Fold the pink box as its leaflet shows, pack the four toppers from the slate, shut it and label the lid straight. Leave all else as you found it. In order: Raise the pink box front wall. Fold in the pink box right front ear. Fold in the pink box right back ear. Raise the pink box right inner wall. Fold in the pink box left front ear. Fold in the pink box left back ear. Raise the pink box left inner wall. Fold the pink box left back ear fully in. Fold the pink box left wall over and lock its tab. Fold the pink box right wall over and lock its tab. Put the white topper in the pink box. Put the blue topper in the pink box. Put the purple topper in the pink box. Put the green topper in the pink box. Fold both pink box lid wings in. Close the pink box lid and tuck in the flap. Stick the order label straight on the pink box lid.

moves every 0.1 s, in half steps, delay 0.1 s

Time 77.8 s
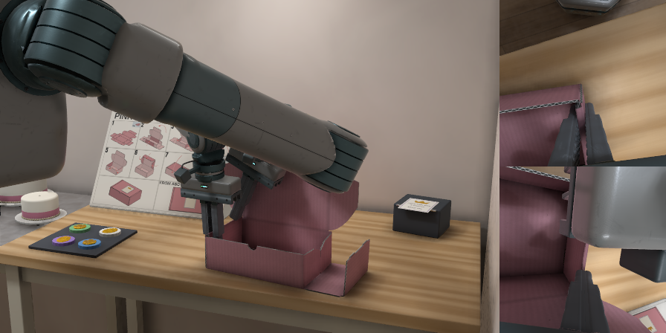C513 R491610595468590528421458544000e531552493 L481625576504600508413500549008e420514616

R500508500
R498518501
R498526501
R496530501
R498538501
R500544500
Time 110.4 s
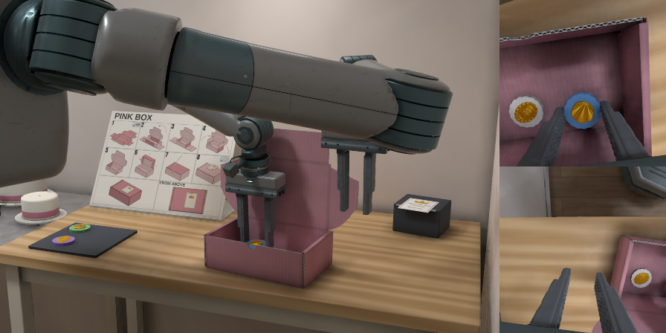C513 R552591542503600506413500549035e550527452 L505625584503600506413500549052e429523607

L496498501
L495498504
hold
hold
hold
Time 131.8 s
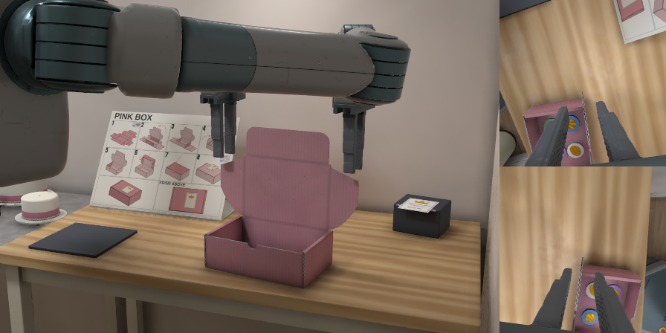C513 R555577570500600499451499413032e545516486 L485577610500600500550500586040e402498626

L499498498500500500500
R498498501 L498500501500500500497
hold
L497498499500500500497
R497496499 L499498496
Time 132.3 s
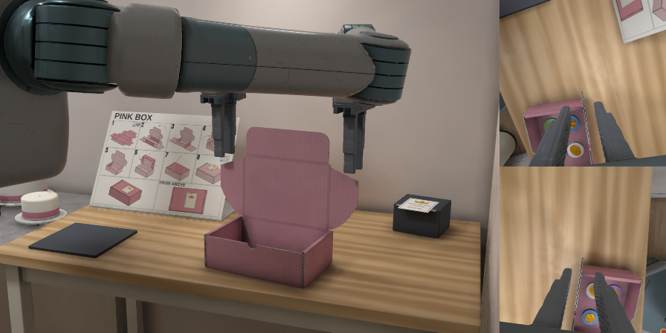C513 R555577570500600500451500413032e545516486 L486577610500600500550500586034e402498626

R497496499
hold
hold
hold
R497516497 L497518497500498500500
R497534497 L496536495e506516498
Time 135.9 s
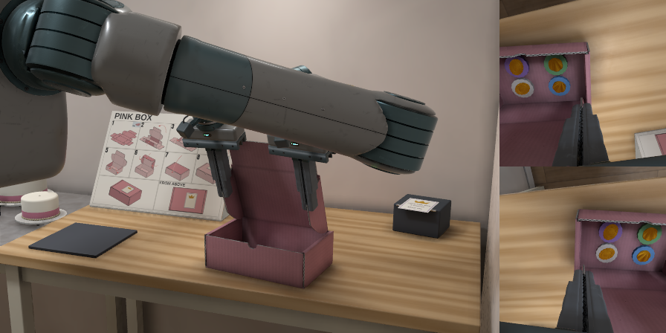C513 R531595556518594531417497556002e548536458 L486595581517594531409503542002e418500617

R480572469530500482500e482552417 L480574469530500482500e556560456
R487550481517500489500 L487552481517500489500e536542470
Le516522486
hold
hold
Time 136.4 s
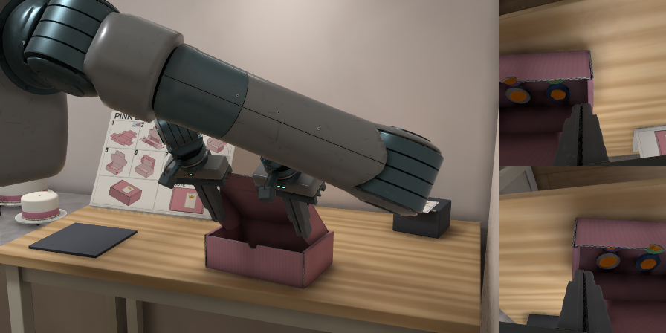C513 R528605551526584547417495555002e545545442 L484605576527584547410506542002e428509610

hold
R497502499496500500490 L496504500497500503518
hold
hold
R497502499
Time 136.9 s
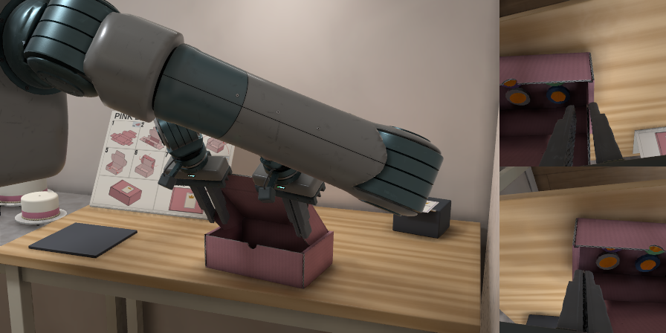C513 R528605551526584547417495555002e545545442 L484606576527584546410505542020e428509609

L496496500
L490478491
L482454479
L471440474
L462438478
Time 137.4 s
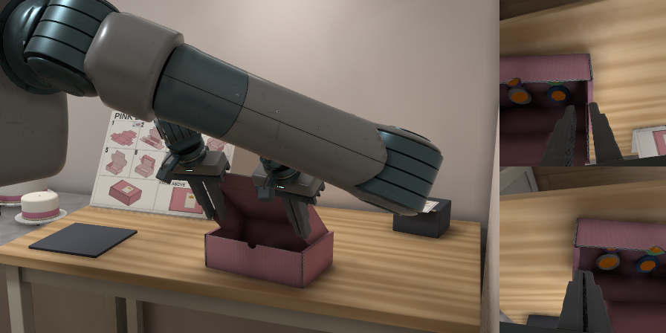C513 R528605551526584547417495555002e545545442 L482602574526585546410505542020e428508610

L445450497e481464513
L428462514500500500480
L433442514488502509500
L451406499473504519500
L485378478459506528500e429402537
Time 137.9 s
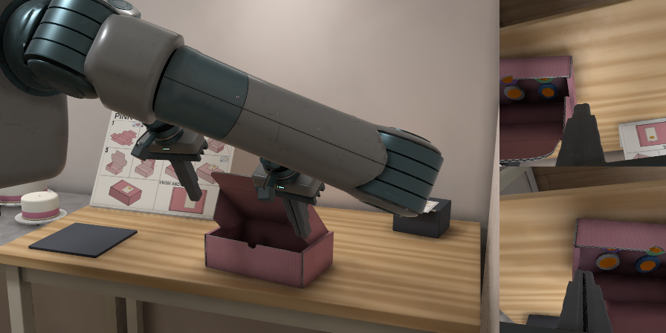C513 R528605551526584547417495555002e545546442 L470590574525587543410504543000e423500614

R499502498498500501500 L515374460454508530500e449412519
L559402446455508529500
L596436436460508525500
L623478439468508518500
L632508447475506514500
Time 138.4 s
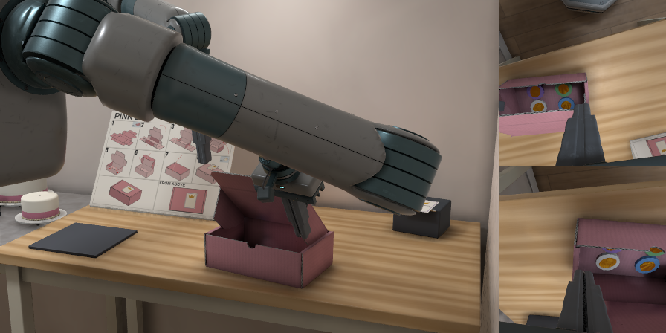C513 R528605551526584547417495555002e545545442 L480570565507599514412499547000e416485616

R500502500 L600530465
R500502500498500501518 L554540480493502503500
L515534494
R496500501
hold
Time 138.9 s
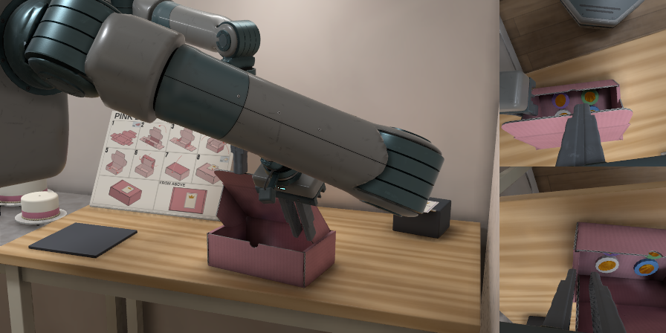C513 R528606551526585547417495555020e545545442 L496575559502600504413499549000e429493608

R497496499 L498504501
R496478489
R492454478 L498502501
R492440467
R497438458
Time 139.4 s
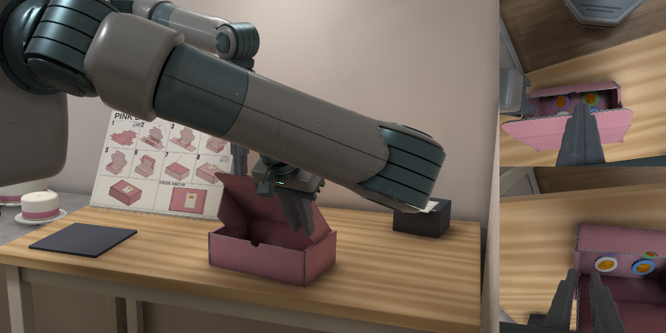C513 R527602548526585546417495555020e545544441 L496576559502600504413500549000e429494608

R520450452
R544464447
R545478460
R528488477
hold
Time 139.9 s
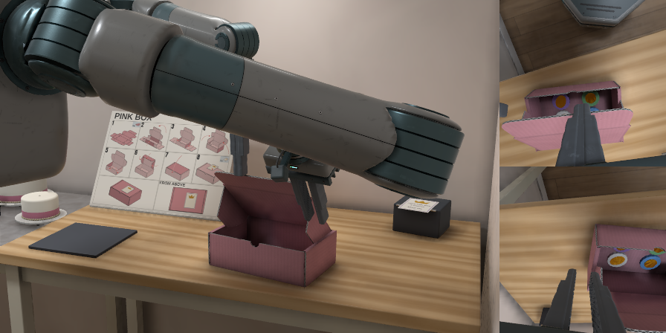C513 R534593539526585546417495555020e546536429 L496576559502600505413500549000e429494608

hold
hold
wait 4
R496500501
hold
hold
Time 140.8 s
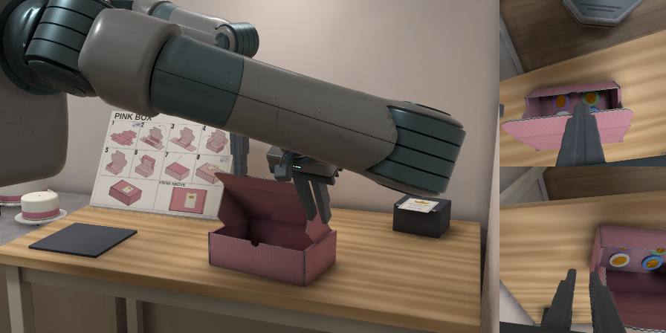C513 R534593539526585546417495555020e546535428 L496576559502600505413500549000e429494608

R497498499
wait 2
R511500517485468495480 L494510496e505504496
R526502535471436490500 L490518491500502500500e505506496
R538502550460412485500 L488526490500504500500
R541500553458404484500 L488530490
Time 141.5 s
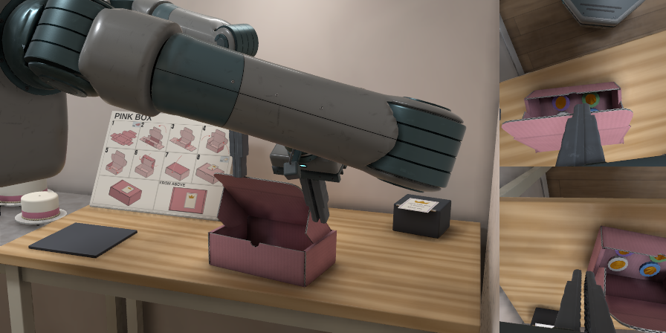C513 R536594541521587544409501542000e548533431 L495577558502600505413500549000e429494608

R539500554458402484500 L487532488500504500500
R541500553458398484500e512460613 L486530486
R537500554458396484500 L486530486
R535500560463390486500 L486530486
R526504563467386491500 L488532485500502500500
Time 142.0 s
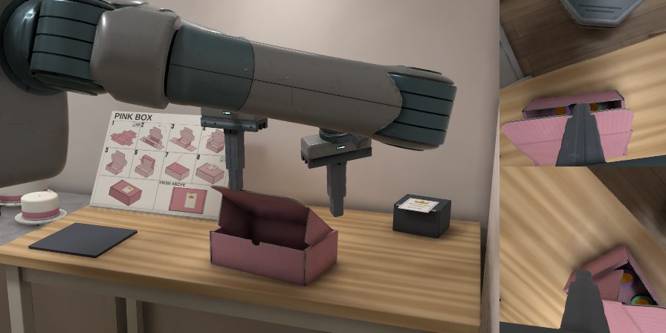C513 R545595552506597524406514469000e551525452 L493584555503600504414500551000e430497608

R519506568473384495500 L489532487
R509508569477384500500 L489532487
R503510571480382503500 L488532485
R498512573481382507500 L489532487
R489514574485382510500e443494645 L489532487
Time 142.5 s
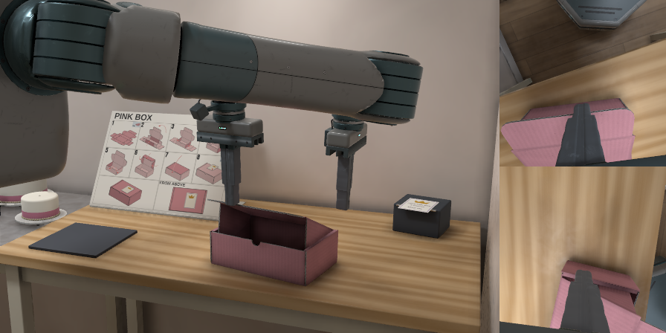C513 R550597567496600504463503407000e547522479 L491591552503600504415500552000e431502607

R471516577487384511500 L489532489
R448516577490386512500 L489534489
R418518578494392513500 L491534488
R391520573496404512500 L491532488
R373522571500414513500 L491532488
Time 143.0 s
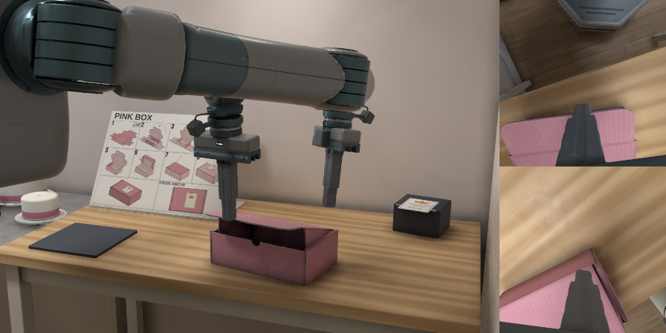C513 R542600583490599488545494411000e533522508 L490598550502600504415500552000e432507606

R365520567501420515500 L491534488e506520493
R387524553502436512500e430520571 L492534490
R427532527501462508500e451518546 L493534492
R465538504 L493526494
R487540494 L495518493
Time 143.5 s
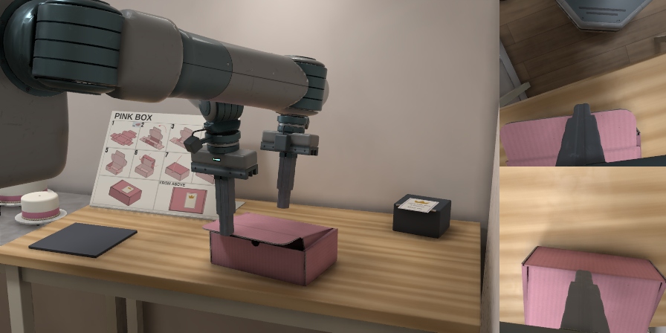C513 R518606596489598482585499447000e519526524 L488605548503600504415500552000e433510605

R495536491
R495528493
R496522495
R497520497
L498510501
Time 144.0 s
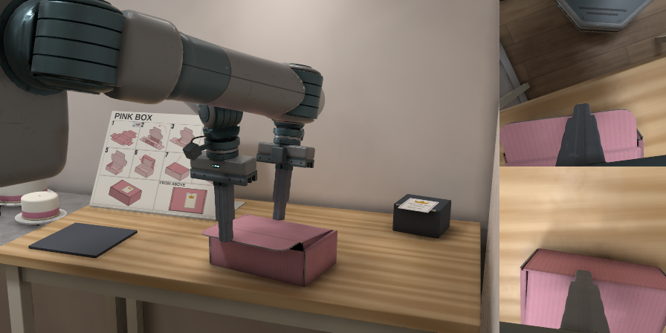C513 R517612595489598482585500448000e518530524 L488607547503600505415500552000e433512605

R497522497 L500528500
L501544502
L503552507
L504552511
L507550512
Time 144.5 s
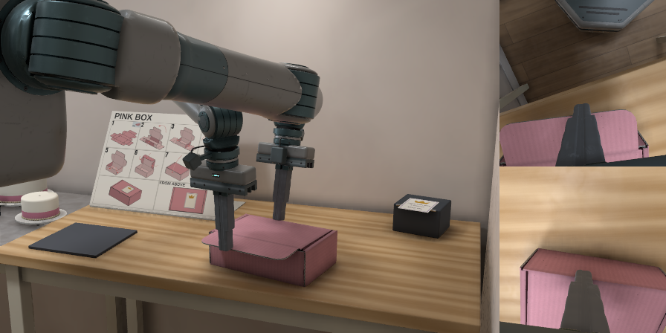C513 R517612595489598482585500448000e517530524 L488613547502600504415500552000e434517604

L504550511498500501500
L501552504
L497546497
L496530495498500501500
hold
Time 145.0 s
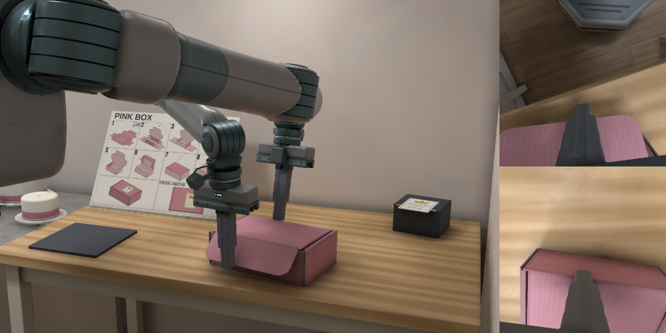C513 R517612595489598482585500448000e517530524 L488624548502600503415500552000e433524603

hold
hold
L506484517
L513468529500502500500
L522452541e493462515
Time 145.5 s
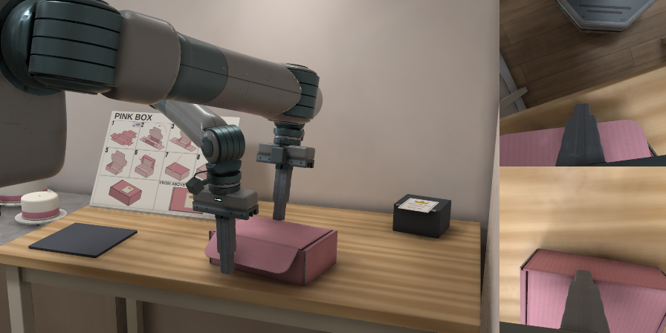C513 R517612596489598482585500448000e517530524 L489624548502600502415500553000e433525603

L523446545e495454515
L523444545e496458512
L523446545
L526454548
R495526493 L529470549
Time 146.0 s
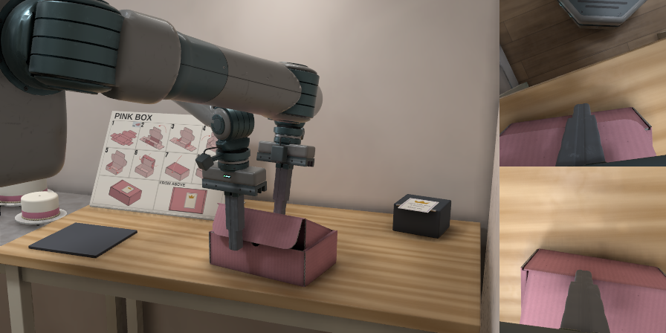C513 R517612596489598482585500448000e517530525 L493614556502600502415500553000e431518606

L521496539
L514516525
L504518511
L503516507
R495528493500500500500
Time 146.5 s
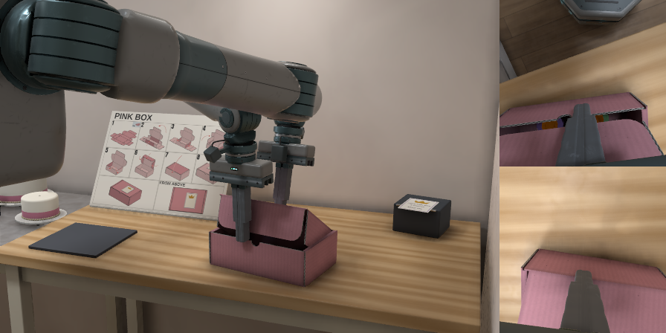C513 R517611596489598482585500448000e516530525 L496613561502600502415501553000e431517607

hold
hold
R495492493500502500500
R494456489
R483426472500504500500
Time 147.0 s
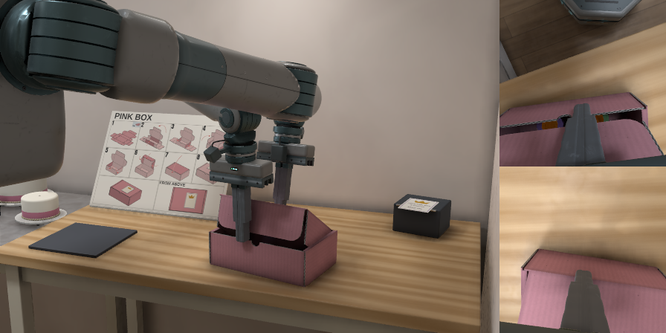C513 R517611596489598482585500448000e516530525 L496613561502600502415500553000e431517607

R474410452e561454447
R460430432e565466433
R452458422e557482434
R462496439499500503500
R479524467
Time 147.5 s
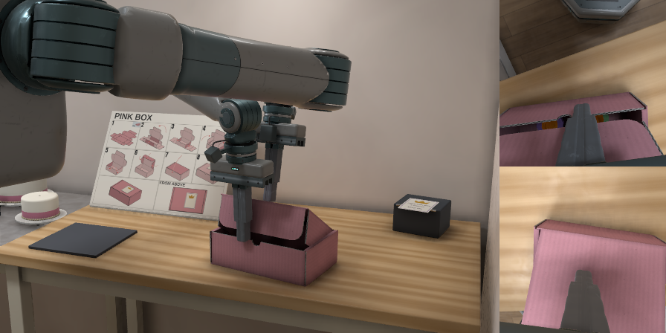C513 R510598584490598483585499447000e529523513 L497613562502600503415500553000e431517607

R491544488
R497548499 L496512501
R497540499 L491496493
R500524500 L484478480
L477462466
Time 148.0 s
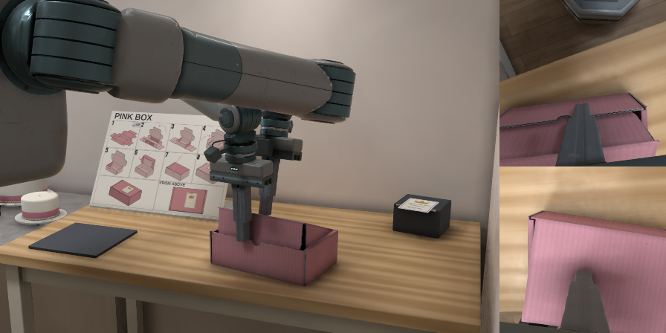C513 R509605582489598482585500447000e530527510 L496613562502600503415500553000e430516607

R499502496 L470450454e506468498
R495512493 L466448449e506462498
R491526488 L467452452
R491538486 L477466466
R491540486
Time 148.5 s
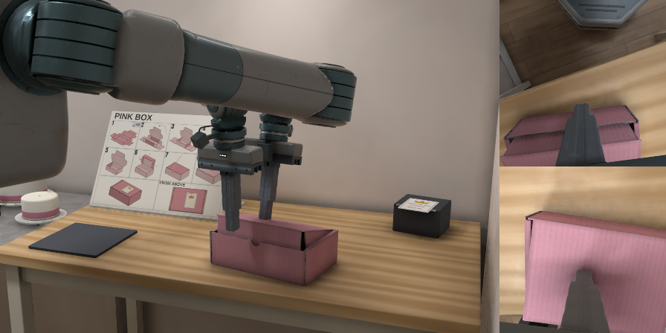C513 R508608581489598483585500447000e530529510 L491603553502600503415500553000e431510607

R492530490
hold
hold
hold
R496490495
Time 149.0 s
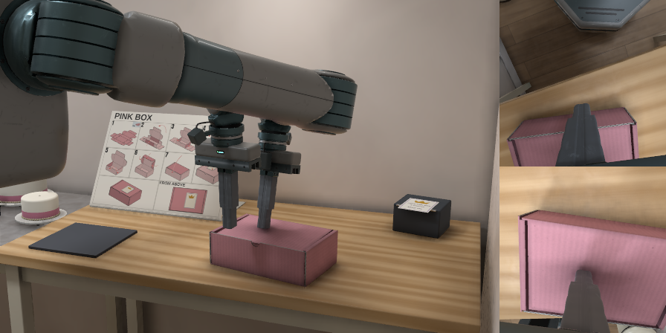C513 R508612580489598483585500447000e530532508 L490602551502600503415500553000e432508607

R500474496500504500500 L498498507
R530452493507528491500e525468476 L502488540
R562438494515556484500 L503476578498500501500
R592436494525576480500 L508468606
R604442499532582482540 L507466617497500503500
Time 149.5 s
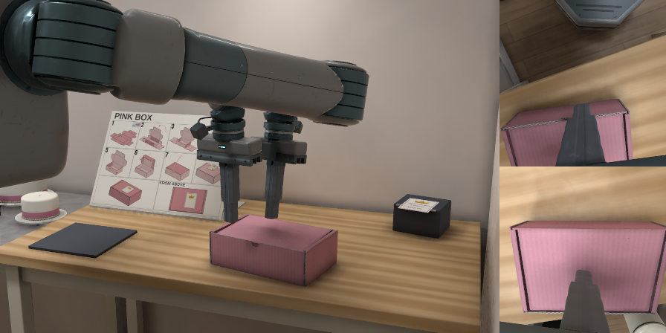C513 R514605579492599490573499431000e534528504 L490600559502600502415500553000e429507609

R620454513540580487540 L509466621
R629466526548576491540 L509466621
R637478536555570494514 L509466621498500501500e461482527
R643484545562566494500e525528412 L508466614498500501500e466486523
R646488548564564495500e516536422 L505476581
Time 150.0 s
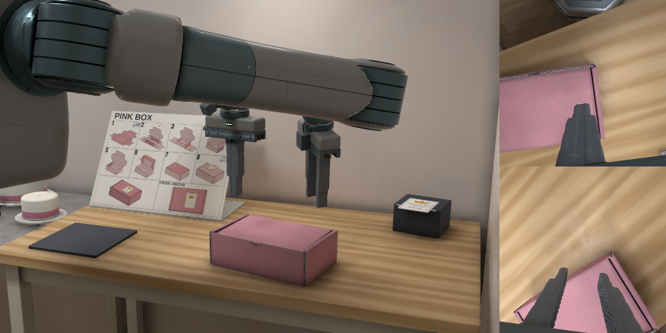C513 R541597584503597524525523406044e544526484 L493593585500600500415500553000e418504618

R649486551567564496500e506540431
R650488548569564496500
R652488548569564496500
R654496552566562494500
R648506558560556495500
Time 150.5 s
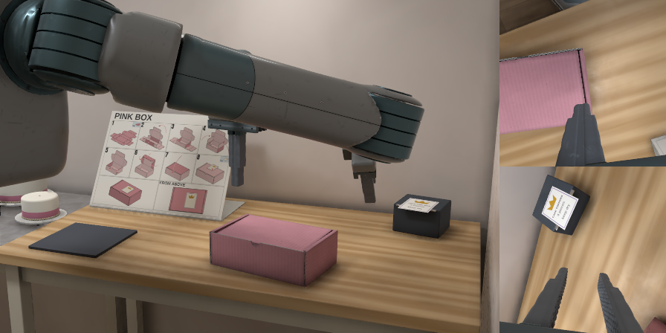C513 R573595594526576560483565426044e546535470 L493591593500600500415500553000e415503620

R627534570545542496500 L496498501
R599558576528528496500
R558554559516514496500
R525532533
hold
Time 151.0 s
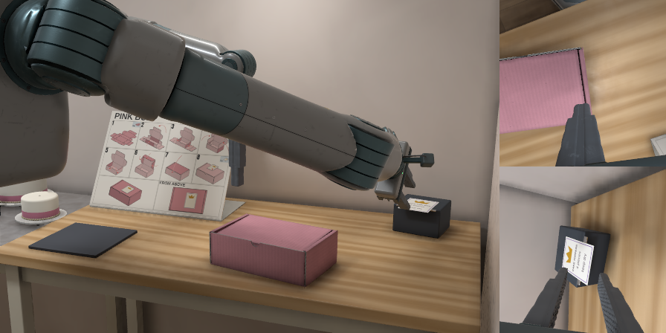C513 R596603608543558569469581451044e539547481 L493591593500600500415500553000e415502620

hold
R496498500
hold
R502506510
R515522529
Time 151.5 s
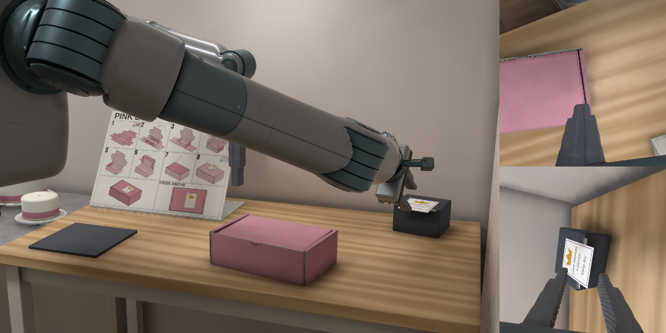C513 R597604609544557570469582452044e537549483 L493591593500600500415500553000e415502620

R524532542498500501500
R526536548
R524528540
R517518528
R509508514
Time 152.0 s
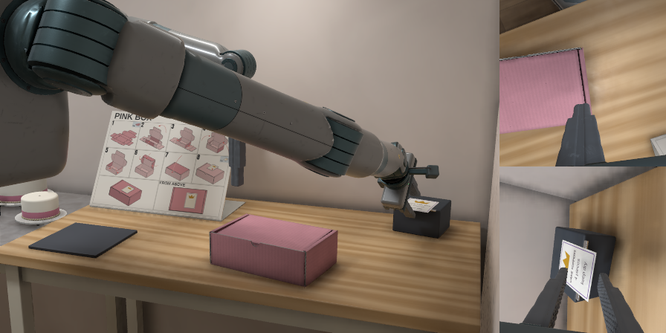C513 R602611618543558569469581451044e530547499 L493591593500600500415500553000e415502620

R502502506
R496500501501502497460
R493498498499500498460
R493496494499500498470
L500500500
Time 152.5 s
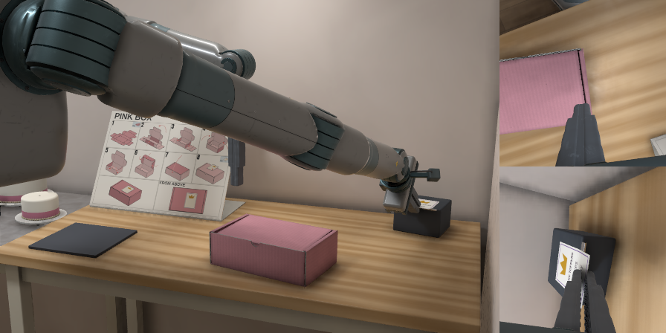C513 R604610620544557570470582452000e524546508 L493590592500600500415500553000e415502620

R492502496
R492488496
R496468500
R498446505
R498420505
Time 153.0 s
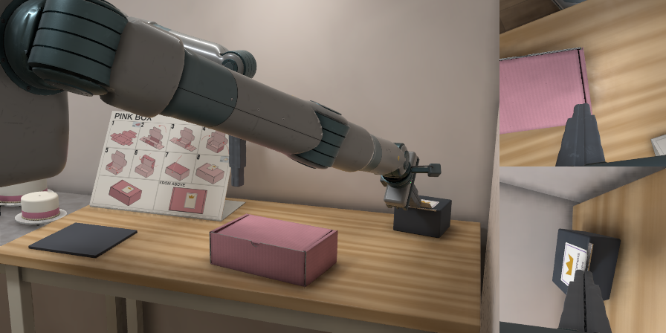C513 R604609620543558569469581451000e526545507 L494591593500600500415500553000e415503620

R490408497
R478410481e555462435
R454426468
R431446458501500502500
R406466450
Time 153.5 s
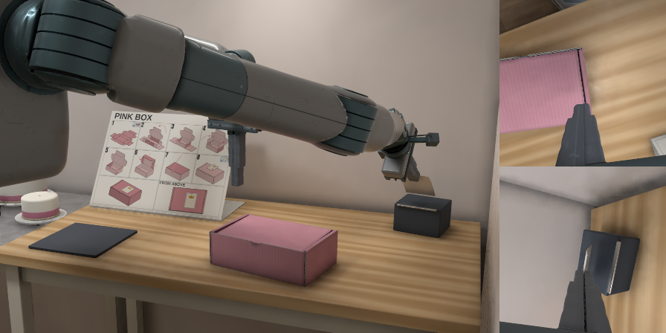C513 R601592618544558569470582451000e536538496 L493591593500600500415500553000e415502620

R388480439
R372492431
R364496427
R359500425
R357500425500500500500
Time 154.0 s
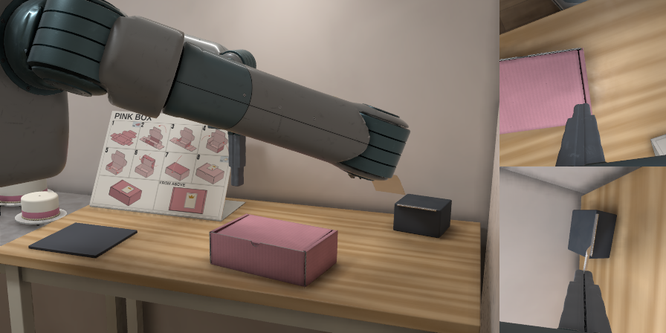C513 R577589604544558569469582451000e543542475 L493591593500600500415500553000e415502620

R357502425
R357502425
R357502425e494530460
R359502425
R357502425
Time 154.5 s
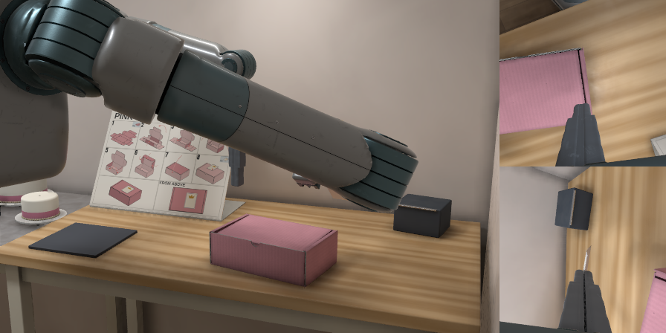C513 R548589588544557569469582452000e542550461 L493591593500600500415500553000e415503620

R356504423
R365516429
R376536437
R406544454
R443532472
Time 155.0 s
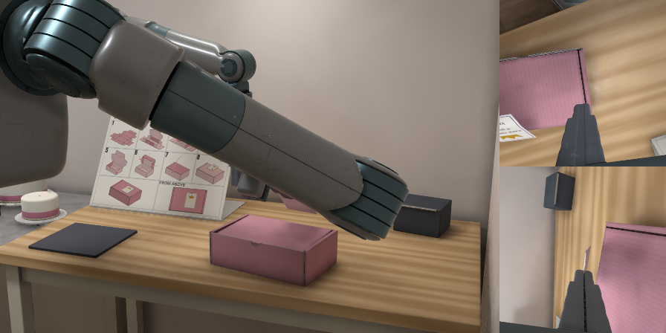C513 R520592573544557569469582452000e538559457 L493591593500600500415500553000e415503620

hold
hold
hold
hold
R499512496 L522506485
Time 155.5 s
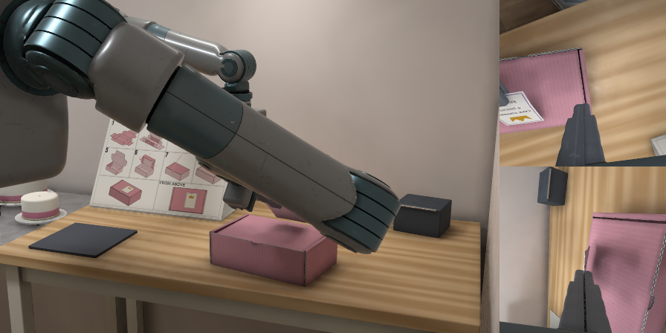C513 R515595571544557569469582451000e536563456 L493591593500600500415500553000e415503620

R499526492 L548514474
R497536486e494508485 L567520462
R494536483 L575522459
R489534483 L575520459
R486532484 L573522460
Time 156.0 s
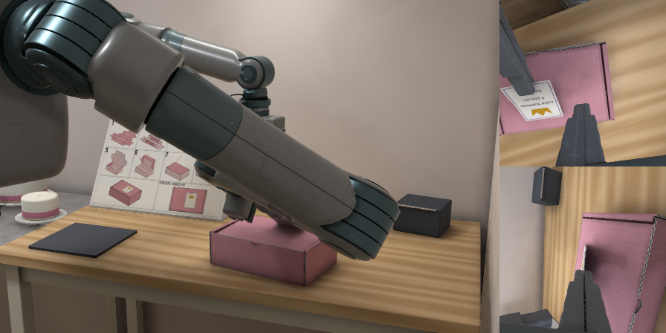C513 R515601569544558569469582451000e535565454 L505594587499600500415500553000e424506613

R486532486 L569528461e564532436
R488532490 L563536464e559534435
R490532491 L551552470e550540441
R493528494 L536564476
R496520495 L520566486
